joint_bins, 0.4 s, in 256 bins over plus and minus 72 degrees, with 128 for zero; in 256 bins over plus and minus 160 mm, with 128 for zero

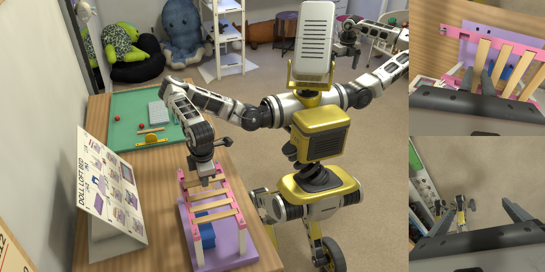R joints -5 115 28 116 -58 97 -145, 320 -338 220, 0 0 -100, 0 -100 0, 110. L joints 159 59 13 109 58 100 80, -166 449 200, 17 0 -98, -98 0 -17, 19. Torso joints 236. Base. Camera -886 568 913, 79 -15 -60, -24 -97 -8

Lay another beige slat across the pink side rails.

128 128 128 128 128 128 128 255 128 129 130 129 129 127 128 0 128 128 128 128
